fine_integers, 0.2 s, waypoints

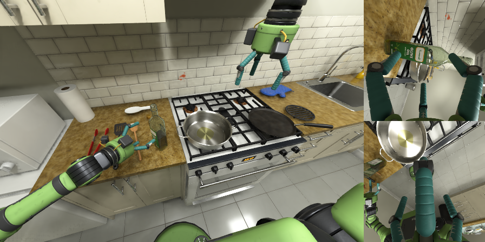R 427 -322 411, 0 0 -100, 0 -100 0, 102. L 499 64 177, 71 -62 -34, 55 19 81, 102. Camera 130 -19 587, 70 -17 -69, -23 -97 0
42684,-32238,41088,-31410,-8,0,10191,49948,6380,17734,14816,12267,2197,10198

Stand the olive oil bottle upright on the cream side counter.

42710,-32275,41083,-31416,-11,-13,10200,49109,7071,18499,14835,12268,2175,10200
